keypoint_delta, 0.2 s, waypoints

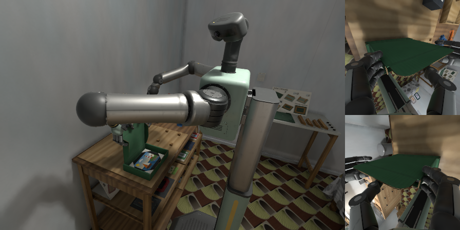R -164 544 994, -22 81 -54, 30 58 75, 89, tips 0 -54 145, 23 51 147, 0 54 146, -23 51 146. L -232 547 841, 27 81 52, 37 -58 72, 87, tips 0 53 145, 23 -51 147, 0 -52 146, -23 -50 147. Base. Camera 798, 3 43 90, 100 -6 0

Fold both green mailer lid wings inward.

R508513520499465489478473445t500501500i500500500m500489501r500500500 L490513483509465507530473551t500501500i500500500m500515501r500500500 B500500500
